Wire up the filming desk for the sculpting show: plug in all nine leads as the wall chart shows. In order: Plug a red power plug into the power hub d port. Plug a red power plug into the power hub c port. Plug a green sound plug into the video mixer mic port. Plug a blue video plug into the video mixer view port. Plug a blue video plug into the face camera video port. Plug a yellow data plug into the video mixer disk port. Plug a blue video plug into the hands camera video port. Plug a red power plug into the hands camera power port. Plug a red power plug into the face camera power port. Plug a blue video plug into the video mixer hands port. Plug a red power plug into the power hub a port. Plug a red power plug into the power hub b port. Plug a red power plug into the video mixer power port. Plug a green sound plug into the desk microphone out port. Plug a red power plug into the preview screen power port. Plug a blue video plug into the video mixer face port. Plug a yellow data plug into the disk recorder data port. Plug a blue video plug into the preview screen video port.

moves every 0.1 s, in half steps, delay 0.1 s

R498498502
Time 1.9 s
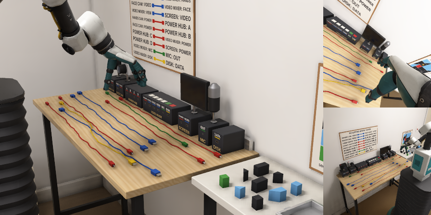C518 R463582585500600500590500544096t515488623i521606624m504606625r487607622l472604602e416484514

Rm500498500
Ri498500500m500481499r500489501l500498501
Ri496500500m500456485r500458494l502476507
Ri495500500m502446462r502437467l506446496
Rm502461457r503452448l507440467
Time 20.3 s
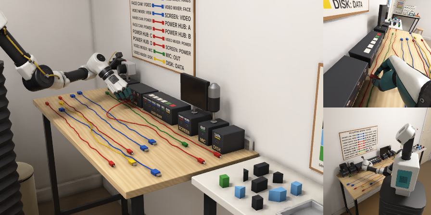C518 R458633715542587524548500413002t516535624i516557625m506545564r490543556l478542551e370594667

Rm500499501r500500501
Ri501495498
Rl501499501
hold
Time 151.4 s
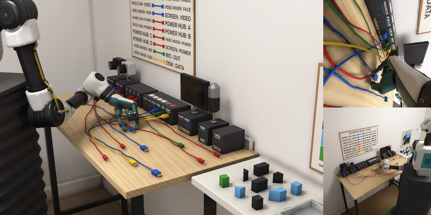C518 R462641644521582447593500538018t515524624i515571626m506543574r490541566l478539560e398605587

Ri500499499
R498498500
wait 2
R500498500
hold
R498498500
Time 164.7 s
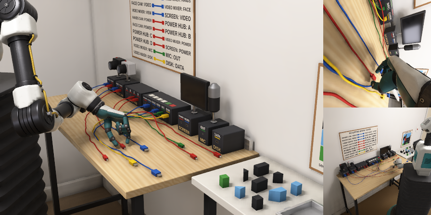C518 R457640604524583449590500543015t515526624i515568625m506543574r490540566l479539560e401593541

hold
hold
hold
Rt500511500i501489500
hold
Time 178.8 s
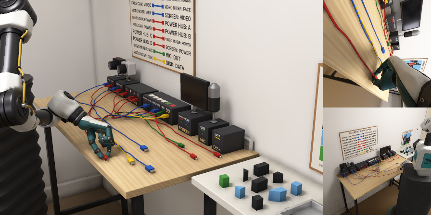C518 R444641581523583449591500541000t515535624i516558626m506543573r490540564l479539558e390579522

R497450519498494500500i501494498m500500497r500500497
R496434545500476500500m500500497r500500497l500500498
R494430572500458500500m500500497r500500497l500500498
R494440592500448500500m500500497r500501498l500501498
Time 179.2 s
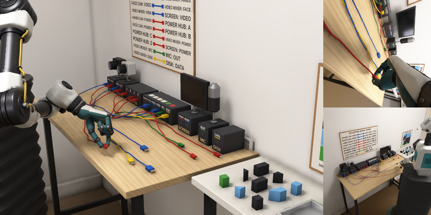C518 R444631588529583452585500552001t515535624i516558626m506544569r490540561l479539555e391579521

R494454605500446500500t501507498i501493498m500500497
R493464613500444500500t501509497i501491497m500500497r499501498l500501498
R493470615500444500500t502510497i502490497m500500497
R494478619500444502500t502512496i502488496r500501498l500501498
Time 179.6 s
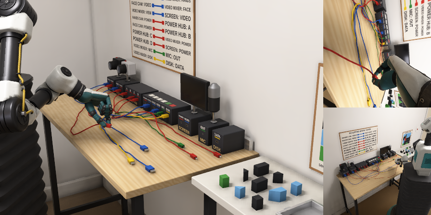C518 R444621610545583467558501581000t515536624i516558626m506544566r490541558l479541553e387587530

R494484621500446502500t501513496i502487495m500501498
R495486623502446500500t501514495i502485494r500501499
R495488623502446502500i502486495r499501499l500501499
R495494623500448502500t502514495m500500499
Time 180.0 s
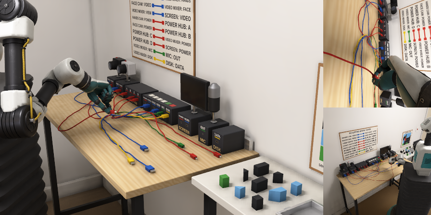C518 R443618636555583487522501597000t515536624i516557625m506545564r490542557l478541552e387597546

R496496620500452502500r500501499
R497498624500454502500
R499502622500456502500
R499504622500458502500
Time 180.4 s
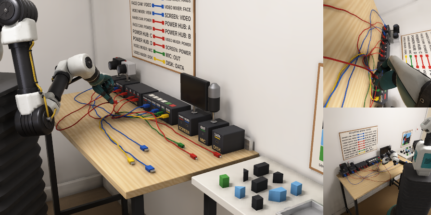C518 R443618666555583508484501599000t515536624i516558626m506545563r490543556l478542551e396604571

R500506620500460502500
R503508621500462502500
R503510621500466502500
R503514621500476502500
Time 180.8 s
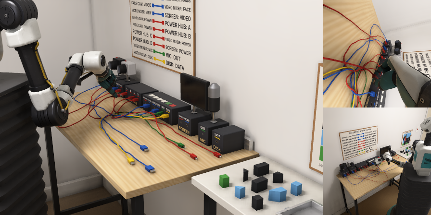C518 R443619689551583521460501592000t515536624i516558626m506545563r490543556l478542551e401604587

R503518621502486502500
R506524619502492500500
R508528614
R511534598500500500500
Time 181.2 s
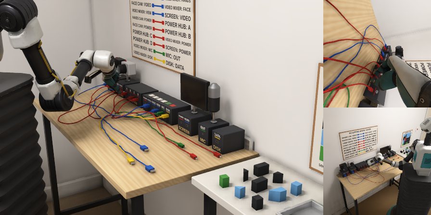C518 R445623715549583527451501587000t515536624i516558626m506545563r490543556l478542551e401599611

R512538581
R513540553
R513536530
R508522509
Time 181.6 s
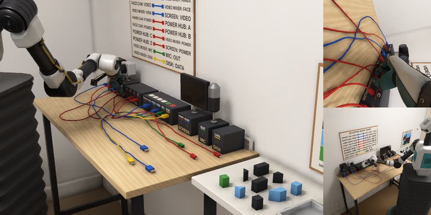C518 R448632731548583527451501587000t515536624i516558626m506545563r490543556l478542551e402591627

R502506500
Rt502512496i502488495
Rt501507498i501492497
R498498498t501506498i501493498m500500501r500500501
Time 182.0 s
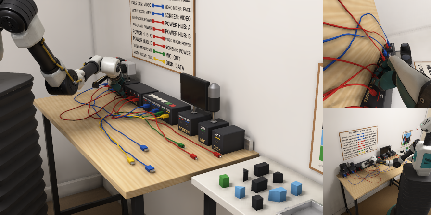C518 R449633732548583527451501587000t515536624i516558625m506545563r490543556l478542551e403589629

Ri501493498l501499501
Rm500500502
Rr500499501
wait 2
R497496496
hold
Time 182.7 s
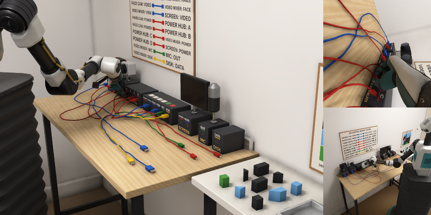C518 R449634732548583527451501587001t515535624i516558626m506545565r490542557l479541552e403589629

R497496496
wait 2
R498494500500502500500
R498492500500504500500
R496492503500504500500
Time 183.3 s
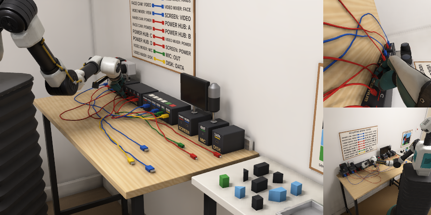C518 R449633732549583526452501588001t515535624i516558626m506545565r490542557l479541552e403589629

R498494500500504500500
R498494500
R500496500
R502496502
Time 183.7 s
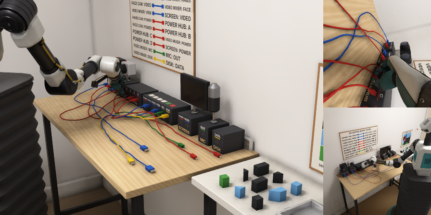C518 R449633732549584525454501589001t515535624i516558626m506545565r490542557l479541552e402589629

R504496501
R504496501
R504496501
hold
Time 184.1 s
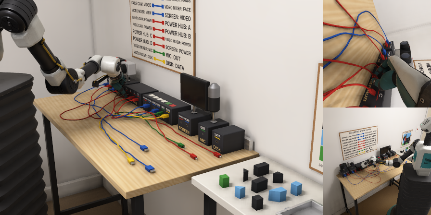C518 R450633733549584525454501589001t515535624i516558626m506545565r490542557l479541552e403588630

Rt501507498l500500501
Rt501509497i501491497r500501500
Rt502510497i502490497m500500499r500501499l500500499
Rt502511497i502488496
Rt501513496i502487495m500500498
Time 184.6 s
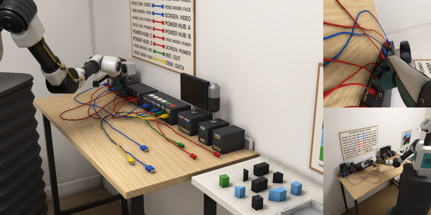C518 R450633733549584525454501589001t516536624i516558626m506545564r490543557l478541552e403588630

Rt501514496i502486495r499500499
Rt501514495l500501500
R500496500t502518494i503483494
R504496501500494500500t503527489i505474488m500500501
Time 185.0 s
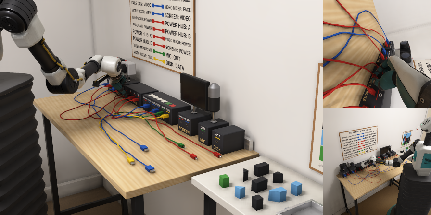C518 R450633733549584525454501589000t516536624i516558626m506545563r490543556l478542551e403588630

R509494503500488500500t504529486i506471485
R511494502502488498500t504530486i506470484m500501500
R513494504502492498500t503529486i506470485m500500499
R515496504500496500500
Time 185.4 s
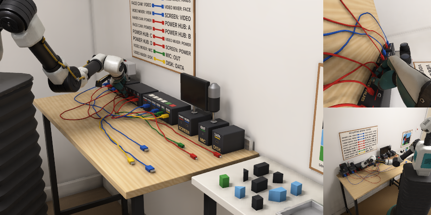C518 R451633733547583529448500585000t517537624i516557625m507545563r489543556l478542551e405587631

R517496505
R517498505t500528487
R519496507
hold
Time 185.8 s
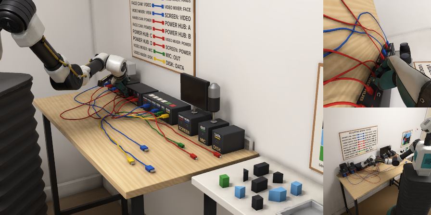C518 R452633734546584529447500585000t519538624i516558626m507545563r489543556l478542551e407586632

hold
Rt498528487i506469484
hold
Rt498522491i504476489
R506496499t499508497i501492497
R499496496t500499500i500501500
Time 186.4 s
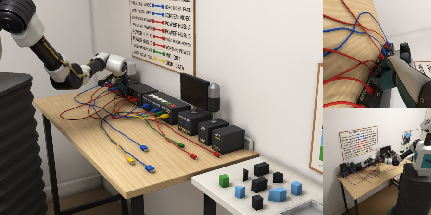C518 R452633734546584529447500585000t519537624i517558626m507545563r489543556l478542551e408585632

Rt500497500i499503500
R499492494500500498500t500495500i499504500
R492470477t498491500i499507499m500499505r500499502l501498502
R488448453500502498500t497493500i499506499m500499504r500498506l500499503
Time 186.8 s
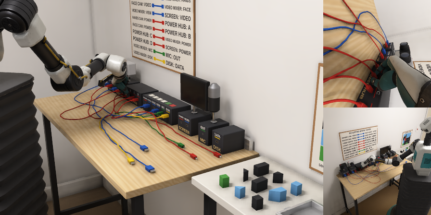C518 R453632733547584529447501585006t518533624i515563626m507545563r489543556l478542551e407586631

R503440422501512496500m500499507r501498506l500499504
R524448403501520496500i499500500r500500502l500499503
R534464405501520496500i500498500m500501504r500500502l500500502
R533476423501516496500m500501503r500500502l501498503
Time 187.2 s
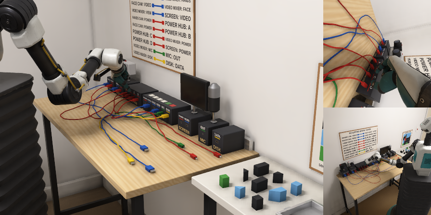C518 R456620714552582525456501590013t516527624i515567625m507543571r490541562l478540556e409596613

R521488456499510496500l501499503
Rm499500502r500500502
Rr500500502l500500502
Rm500500502
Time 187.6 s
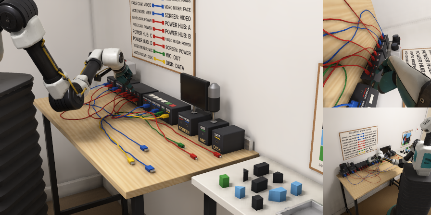C518 R459619708554581522460501592013t516527624i515566625m506544573r490541565l479539559e410597608

B500500499
Rm500500501 B496499490
B489496473
B483494456
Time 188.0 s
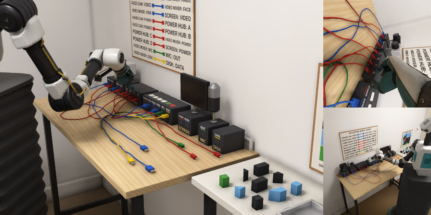C518 R463619703555581520464502593013t516527624i515566625m506544574r490541566l478539560e411597604

B479493445
B477492442
B478493445
B482494454
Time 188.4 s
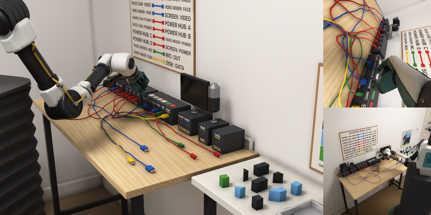C518 R479619673558581512478502598013t516527624i515566625m506544574r490541566l478539560e412598586

B489496470
B495499488
hold
hold
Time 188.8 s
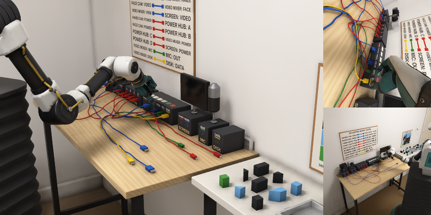C518 R484619658558581507485502599013t516527624i515566625m506544574r490541566l478539560e411597575

hold
hold
hold
hold
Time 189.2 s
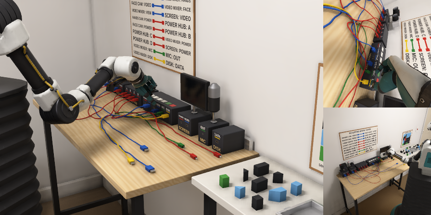C518 R485619659558581507485502599013t516527624i515566625m506544574r490541566l478539560e412597575

hold
hold
hold
R499496494
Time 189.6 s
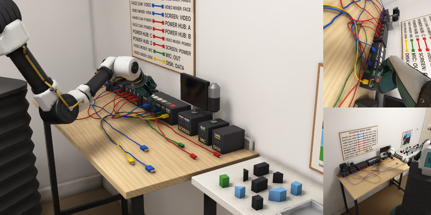C518 R485619659558581507485502599013t516527624i515566625m506544574r490541566l478539560e411597575

R507492468500506498500
R517488436499514496500
R531486407501520494500
R542486389501524494500
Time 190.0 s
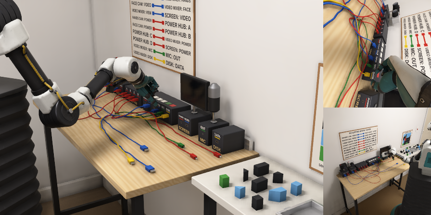C518 R488618649560580503492502600013t516527624i515566625m506544574r490541566l478539560e413598569

R549490384499526494500
R553494385499526492500
R556496391501526492500
R563500392499526492500
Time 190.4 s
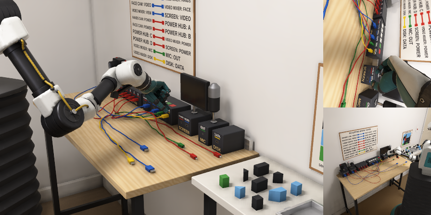C518 R501617621564576490513502599013t516527624i515566625m506544574r490541566l478539560e423592539

R567504393499526492500
R569508397499526494500
R574514398499526494500
R578520401499526492500
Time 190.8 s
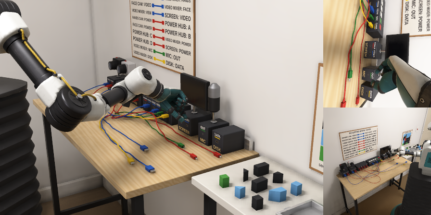C518 R516619598564574478532501595013t516527624i515566625m506544574r490541566l478539560e432577522

R572530412499522492500
R563536428499518494500
R544544450499512496500
R526544473
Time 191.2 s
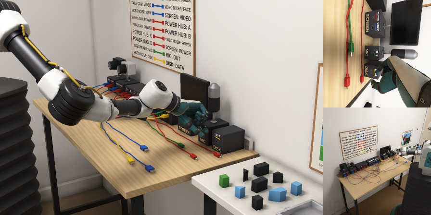C518 R529625583563571469544500590013t516527624i515566625m506544574r490541566l478539560e434574520

R508528490
R502508498500500500500
hold
hold
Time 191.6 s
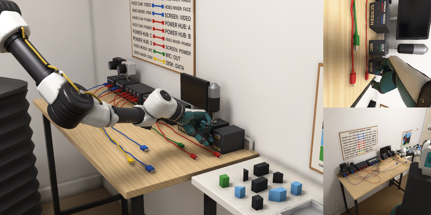C518 R531631581563571469544500590013t516527624i515566625m506544574r490541566l478539560e433578522

hold
R507516505500506500500
R512534508500514500500
R510540508500512498500
R505532505500508498500
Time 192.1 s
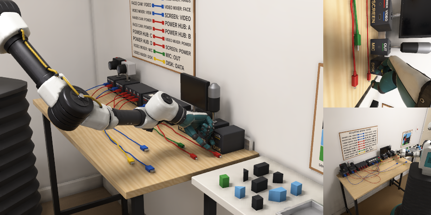C518 R533636581561571465550500587013t516527624i515566625m506544574r490541566l478539560e430584531

R500522502
R496510501
R485502494
R476498488
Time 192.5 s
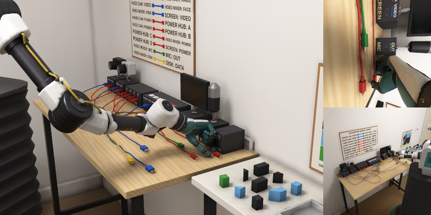C518 R534641582560571464552500585013t516527624i515566625m506544574r490541566l478539560e429586534

R469496483
R471494485500502500500
R482480491503508504500
R498466498505518505500
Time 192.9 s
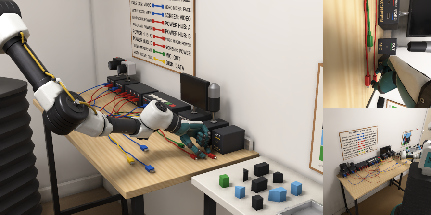C518 R528640578560571463553499585013t516527624i515566625m506544574r490541566l478539560e428584526

R507464503507530507500
R507470505510540510500
R509472507510544512500
R509476505510542510500
